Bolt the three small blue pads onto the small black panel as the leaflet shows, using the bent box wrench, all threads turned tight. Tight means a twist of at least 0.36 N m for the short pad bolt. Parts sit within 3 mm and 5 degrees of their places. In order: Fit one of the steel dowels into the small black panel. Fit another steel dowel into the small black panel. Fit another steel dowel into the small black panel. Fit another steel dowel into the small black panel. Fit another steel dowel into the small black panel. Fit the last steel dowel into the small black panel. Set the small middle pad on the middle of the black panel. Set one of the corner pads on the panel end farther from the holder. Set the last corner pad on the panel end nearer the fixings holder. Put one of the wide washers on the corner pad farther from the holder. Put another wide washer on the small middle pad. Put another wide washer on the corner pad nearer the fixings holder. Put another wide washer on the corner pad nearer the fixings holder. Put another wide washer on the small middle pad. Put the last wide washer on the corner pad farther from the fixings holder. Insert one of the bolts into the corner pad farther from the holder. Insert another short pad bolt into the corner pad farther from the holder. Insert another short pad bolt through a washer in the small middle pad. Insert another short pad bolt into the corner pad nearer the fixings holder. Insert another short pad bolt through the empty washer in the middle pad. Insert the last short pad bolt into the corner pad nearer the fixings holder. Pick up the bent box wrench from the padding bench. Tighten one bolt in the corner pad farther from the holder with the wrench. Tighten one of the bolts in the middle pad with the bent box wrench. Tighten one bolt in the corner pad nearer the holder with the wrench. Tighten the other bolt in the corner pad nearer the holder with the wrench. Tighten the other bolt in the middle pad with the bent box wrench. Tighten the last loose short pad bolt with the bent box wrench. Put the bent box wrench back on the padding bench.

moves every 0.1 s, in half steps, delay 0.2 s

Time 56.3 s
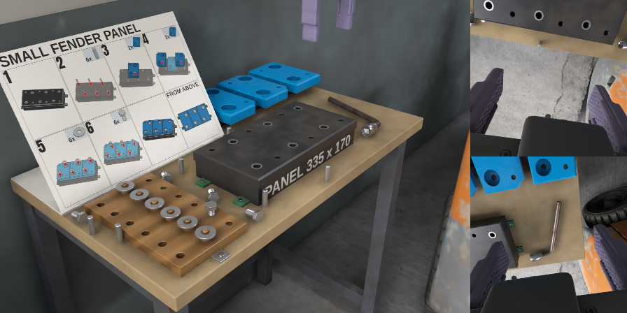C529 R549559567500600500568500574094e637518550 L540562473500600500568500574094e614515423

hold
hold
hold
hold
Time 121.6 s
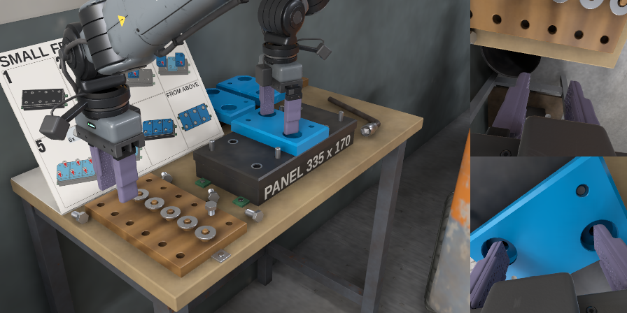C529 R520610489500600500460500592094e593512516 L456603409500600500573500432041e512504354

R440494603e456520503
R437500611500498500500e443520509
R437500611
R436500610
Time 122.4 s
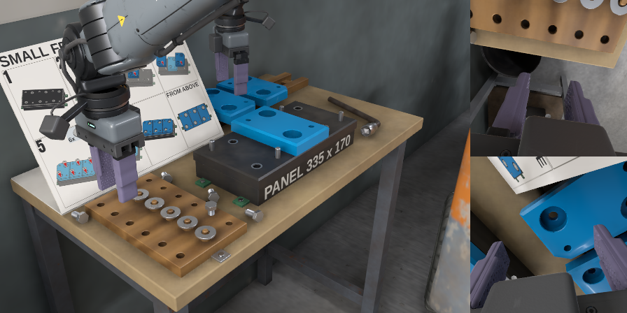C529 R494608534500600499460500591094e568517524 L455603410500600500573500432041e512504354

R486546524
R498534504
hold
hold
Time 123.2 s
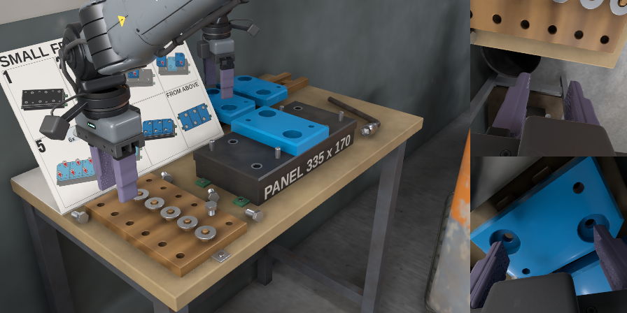C529 R489615542500600500460500591094e560516527 L455603410500600500573500432041e512504354

hold
hold
hold
R501518501
R503534503
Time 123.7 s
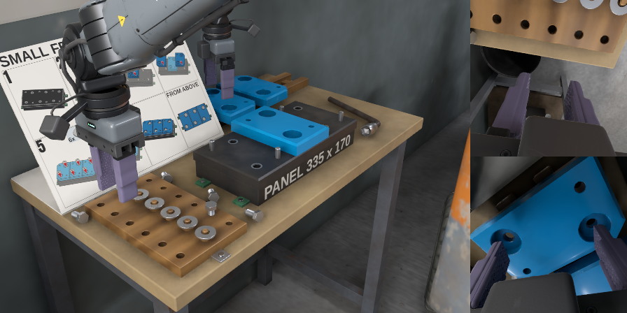C529 R489615542500600500460500591094e560516527 L455603410500600500573500432041e512504354

R503536500501500501500
R500530500501500501460
R499518499500500500460
R499506501500500500460
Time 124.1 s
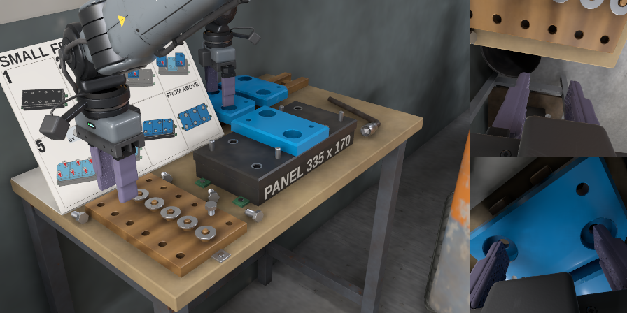C529 R490622542500600500460500591094e557516526 L455603410500600500573500432041e512504354

R501500501
hold
R500500500500500500460
R500500500500500500490
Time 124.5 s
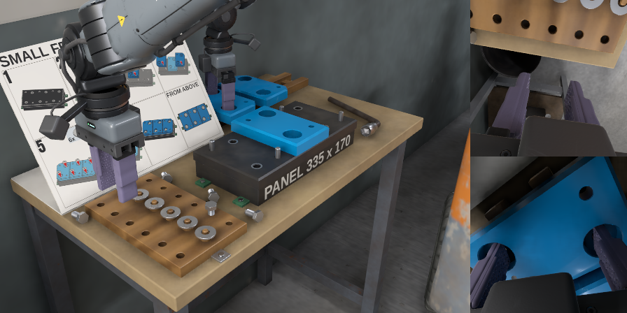C529 R490623542500600500460500591082e557516526 L455603410500600500573500432041e512504354

R500500500500500500490
R500500500500500500490
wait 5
R500486500
R499470499
R497448500
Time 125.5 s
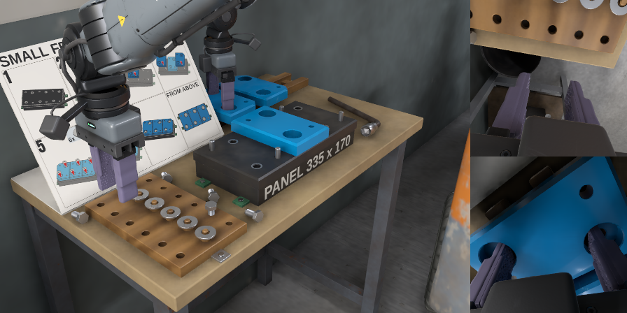C529 R490622542500600500460500591082e557516526 L455603409500600500573500432041e512504354

R503428497
R525428485
R549440468
R572466449
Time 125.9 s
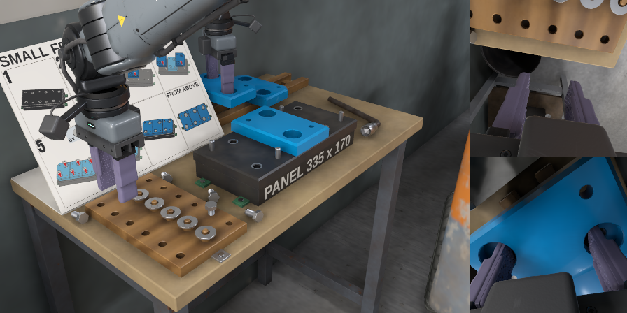C529 R492609540499600500460499592082e565516526 L455603410500600500573500432041e512504354

R585488439
R593498435
R593498435
R590498435
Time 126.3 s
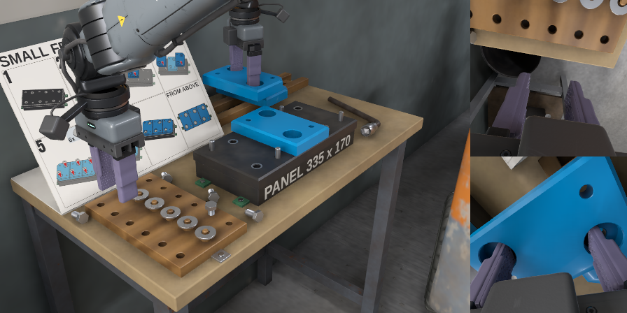C529 R510604528500600500460499592082e585513522 L455603410500600500573500432041e512504354

R590498435
R588498436
R583498442
R562508455
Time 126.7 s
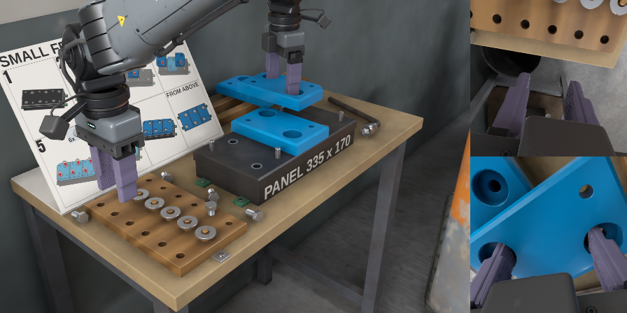C529 R530604513500600500460500592082e604504521 L455603410500600500573500432041e512504354

R539516472
R519512488
R506502497
hold
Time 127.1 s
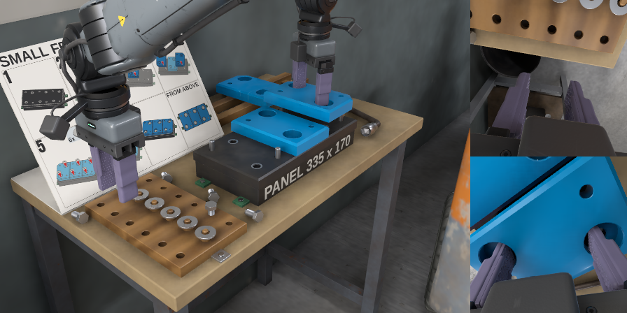C529 R540607507500600500460500591082e610499521 L455603409500600500573500432041e512504354

hold
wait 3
R499498501
hold
hold
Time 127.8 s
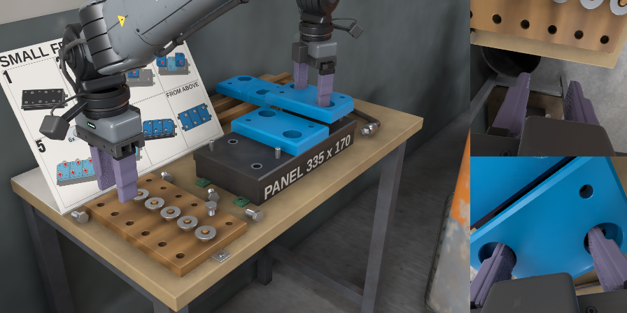C529 R540607507500600500460500591082e610499521 L455603410500600500573500432041e512504354

hold
R500504500
R501510499
R501512499
R500512500
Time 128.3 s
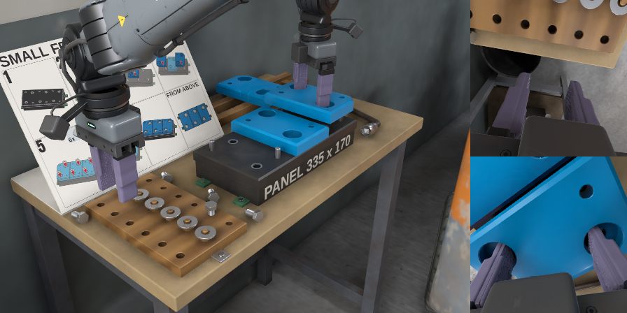C529 R540608507500600500460500591082e610499521 L455603410500600500573500432041e512504354

R500512500500502500500
R500512500
R500512500
R500512500
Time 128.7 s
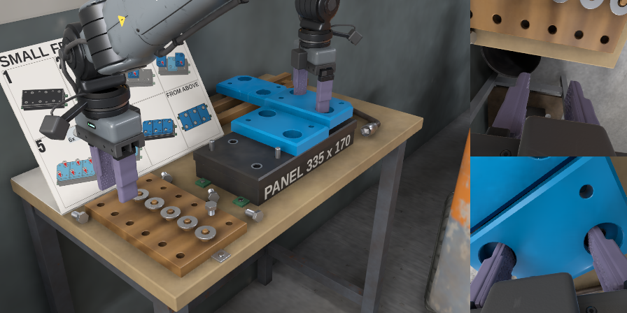C529 R540611507500600500460500592082e608501520 L455603410500600500573500432041e512504354

R500510500
R500506500
R499502501
hold
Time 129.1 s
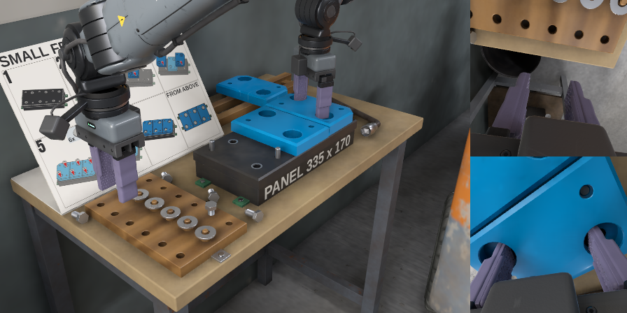C529 R540614506500600500460500592082e608502519 L455603410500600500573500432041e512504354

R500500500
hold
hold
hold
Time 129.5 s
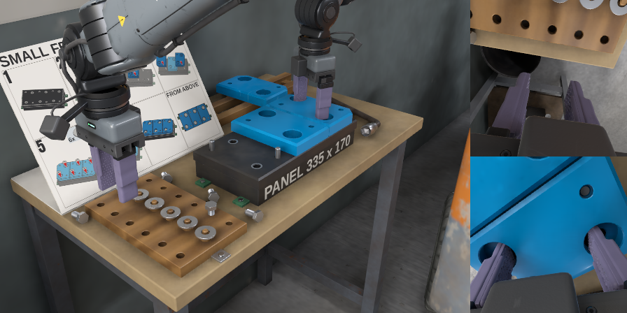C529 R540614507500600500460500592082e608502519 L455603410500600500573500432041e512504354

R500500500500500500512
R500502500
hold
hold
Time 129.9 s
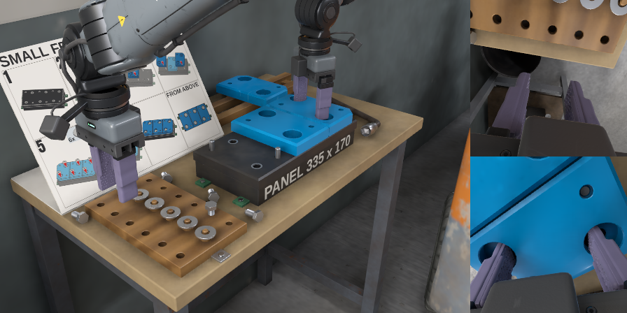C529 R540614507500600500460500592082e608502519 L455603410500600500573500432041e512504354

hold
hold
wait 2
R500488500
R498476504
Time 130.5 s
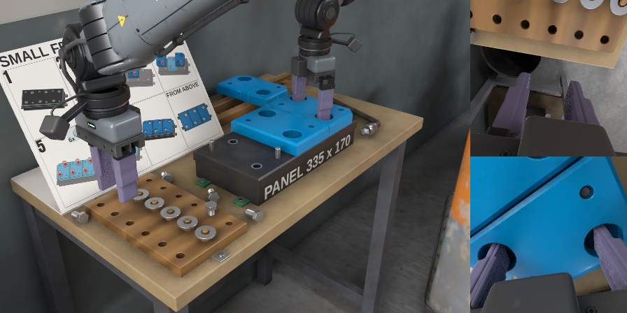C529 R540614507500600500460500592094e607502519 L455603410500600500573500432041e512504354

R491470522
R479470545
R465482571
R455494592
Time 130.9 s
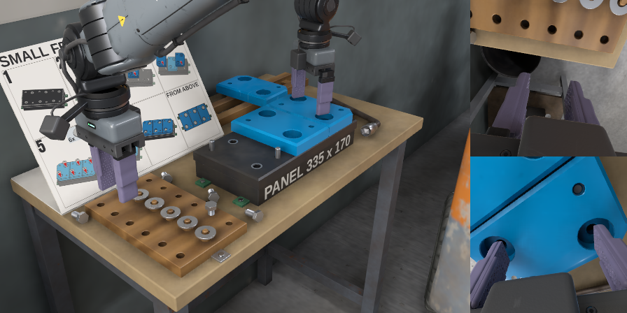C529 R539609510500600500460500592094e608500521 L456603410500600500573500432041e512504354

R449500597500498500500
R450500599
R453500599
R451498600
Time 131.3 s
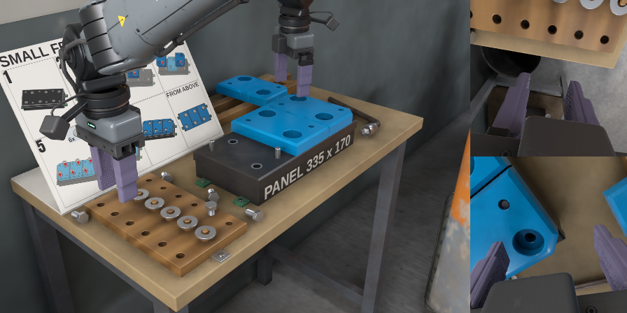C529 R528608530499600500460499591094e598505526 L455603410500600500573500432041e512504354

R450498599
R452502597
R456510588
R464518572
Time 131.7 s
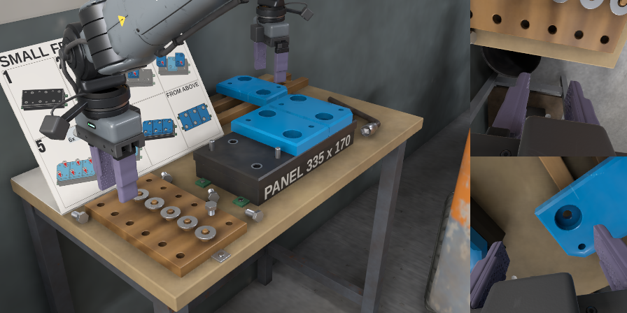C529 R517607552499600500460500591094e583508533 L455603410500600500573500432041e512504354

R480532543
R492542518
R500530503
R500510500
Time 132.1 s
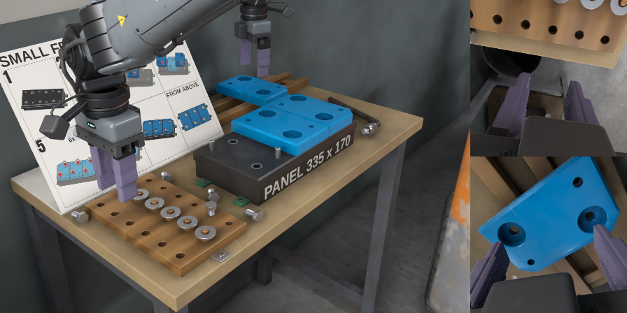C529 R511613565500600500460500591094e572509536 L455603410500600500573500432041e512504354

hold
hold
R501516499500498500500
R503534500
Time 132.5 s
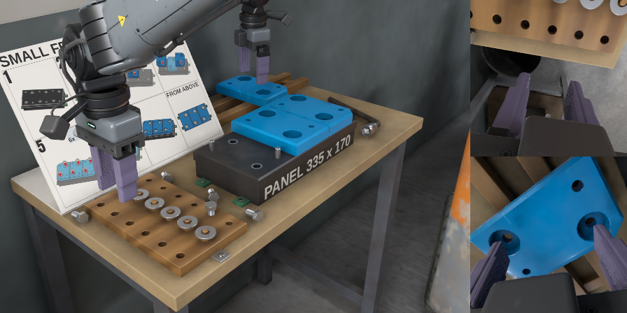C529 R511616565500600500460499591094e571509536 L455603410500600500573500432041e512504354

R500536500499498499500
R500530500500498500460
R501518501500500500460
R503506500500500500460
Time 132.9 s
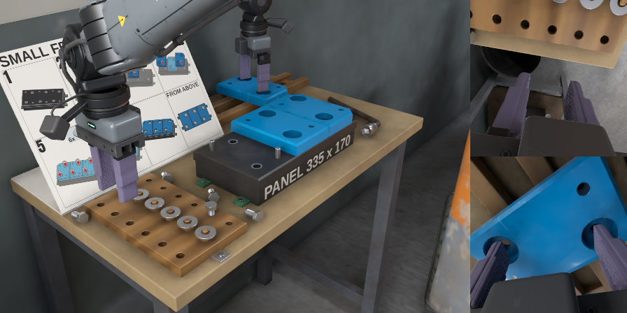C529 R511622566500600500458500591094e567510535 L455603410500600500573500432041e512504354

R499498501
R500498500500500500460
R500498500500500500490
R499498501500500500490
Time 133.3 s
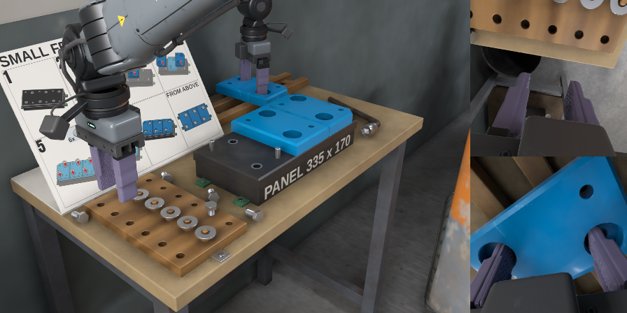C529 R511624565500600500458500591082e566510535 L455603410500600500573500432041e512504354

R499498501500500500490
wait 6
R501498501
hold
hold
hold
R500484500
R500466500
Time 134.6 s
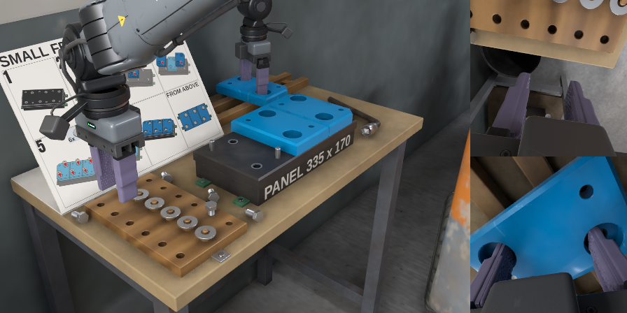C529 R511624566500600500458500591082e566510535 L455603410500600500573500432041e512504354

R500440503
R499420496500504500500
R498426472500526500500
R496448443500552500500
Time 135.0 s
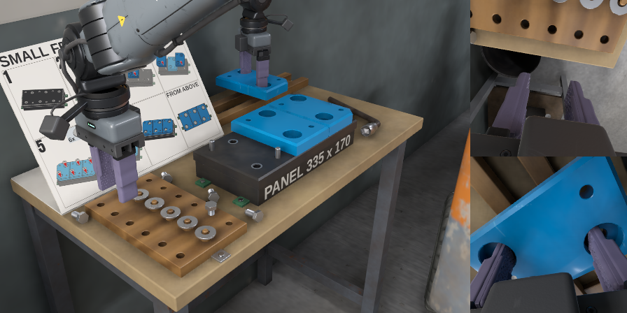C529 R511614565500600500459500591082e573508536 L455603409500600500573500432041e512504354

R493476422500568500500
R490492416500574500500
R491498415499578501500
R493500416499578501500
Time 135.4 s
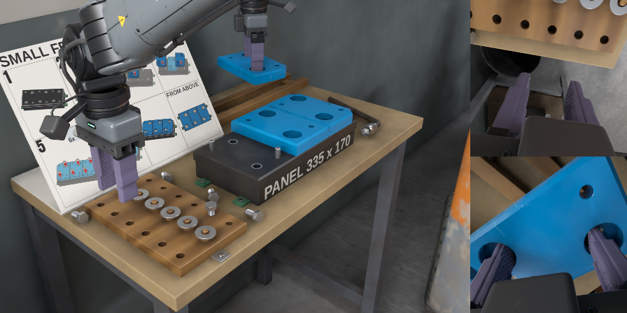C529 R510604552500600501499499600082e580513526 L455603410500600500573500432041e512504354

R493500416500578500500
R491498415500578500500
R491498415500578500500
R491498415500578500500
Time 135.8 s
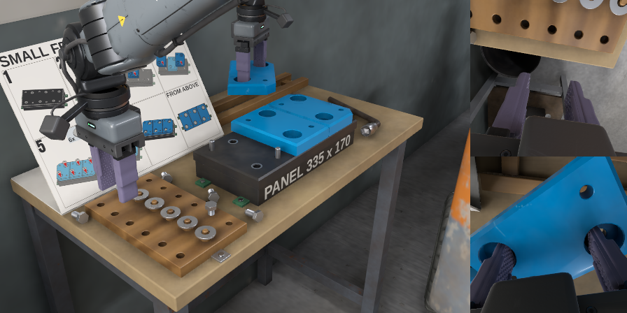C529 R509604533500600501556500583082e583519507 L455603410500600500573500432041e512504354

R491498415499576501500
R491498415499576501500
R491498415500576500500
R491498415500576500500
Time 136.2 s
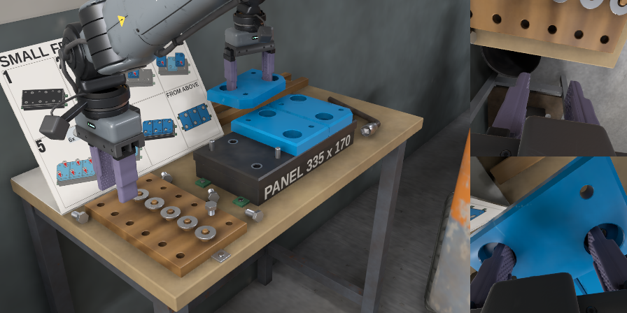C529 R507604514500600500594500535082e587520491 L455603410500600500573500432041e512504354

R493498416501576501500
R493498416501578501500
R493498416500578500500
R491498415499576501500
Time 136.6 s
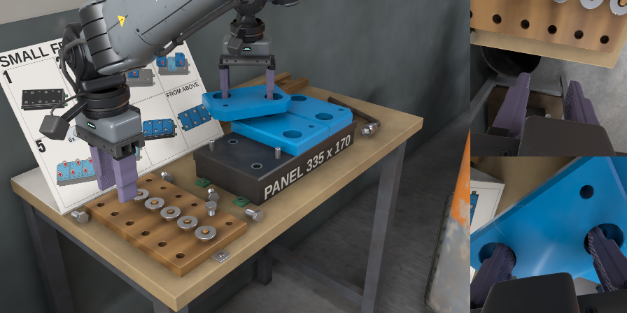C529 R505604495500600501597500476082e590519487 L455603410500600500573500432041e512504354

R491498415500576500500e487504498
R491498418500574500500e477508496
R492506430500564500500e476508484
R496514446500550500500e480506475
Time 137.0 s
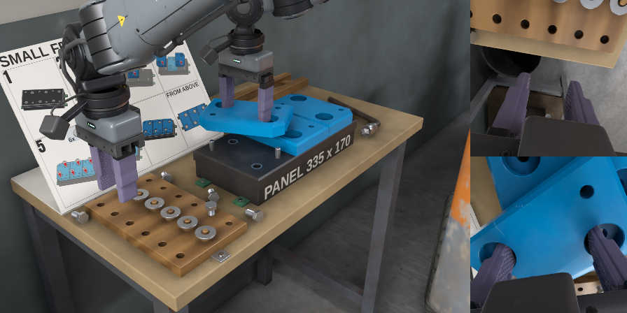C529 R504604476500600500566500425082e587520486 L456603410500600500573500432041e512504354

R498508472500528500500e488504484
R499500493e496502496
Re499500501
hold
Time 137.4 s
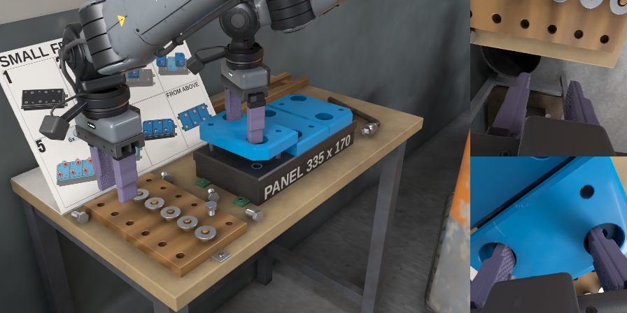C529 R503607466500600500540500408082e585521482 L455603409500600500573500432041e512504354

R500500500
R499504501
R499508501500502500500
R500512500
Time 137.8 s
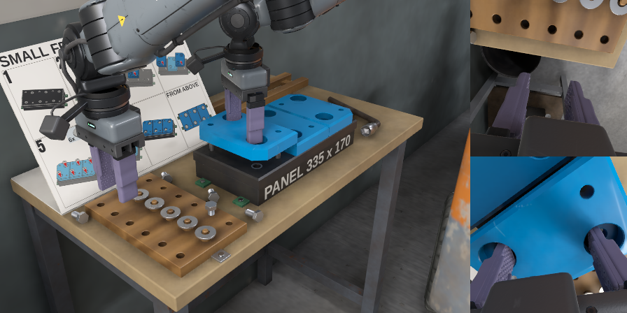C529 R503607466500600500541500409082e584521482 L455603410500600500573500432041e512504354

R501512499
R500512500
R500512500
R500514500
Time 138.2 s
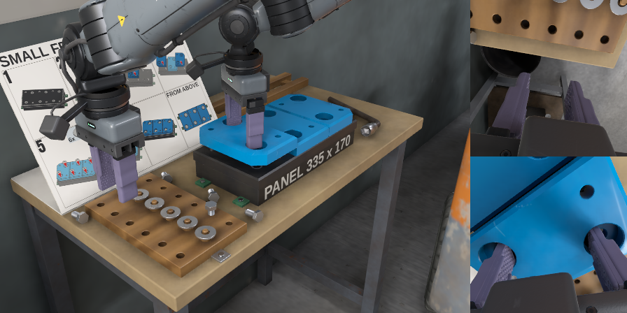C529 R503610466500600500540500408082e584521480 L455603410500600500573500432041e512504354

R500512500
R501510501
R499506501
R499502501
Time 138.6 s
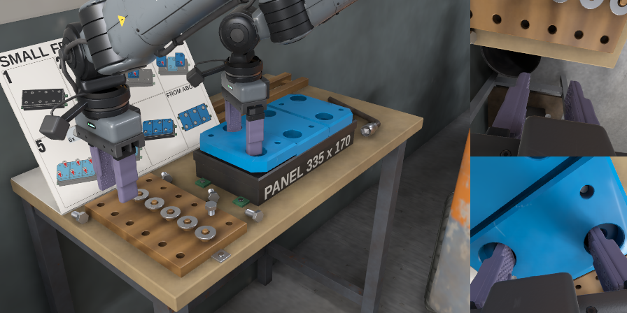C529 R503613466500600500540500408082e583521478 L455603410500600500573500432041e512504354

hold
hold
hold
hold
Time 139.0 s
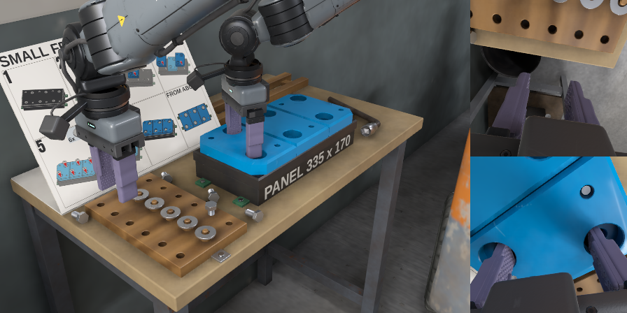C529 R503614466500600500540500408082e583521478 L455603410500600500573500432041e512504354

hold
hold
R500500500
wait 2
R500502500500500500512
hold
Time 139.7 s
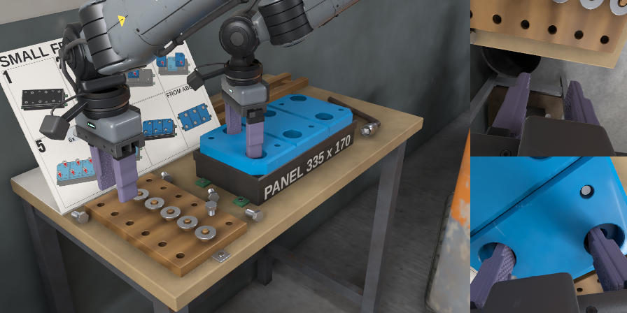C529 R503614466500600500540500408082e583521478 L455603410500600500573500432041e512504354

hold
hold
hold
hold
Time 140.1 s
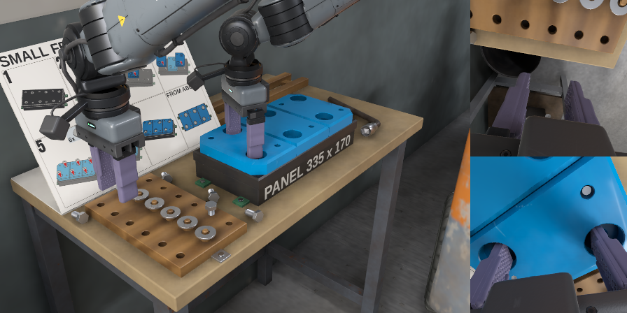C529 R503614466500600500540500408094e582521478 L455603410500600500573500432041e512504354

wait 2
R501482499
R501464499
R500462500
R499468501
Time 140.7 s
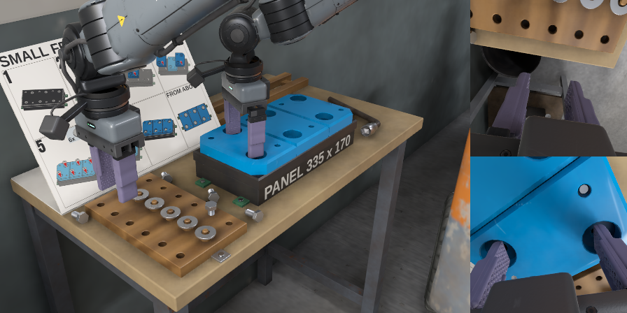C529 R503610466500600500540500408094e584521479 L455603410500600500573500432041e512504354

R500482500
hold
R500500500
hold
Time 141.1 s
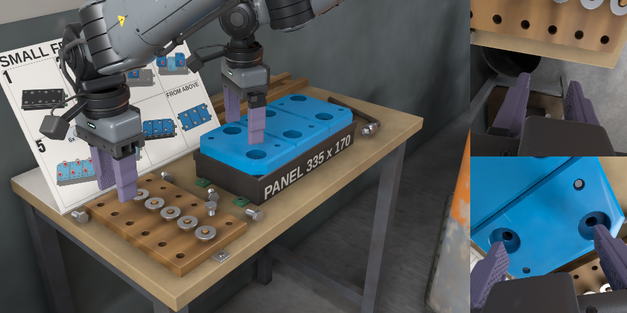C529 R503606466500600500540500408094e585521482 L455603410500600500573500432041e512504354

hold
B498493500
B494482500
R507500504500500500500 B490469500
B487458500
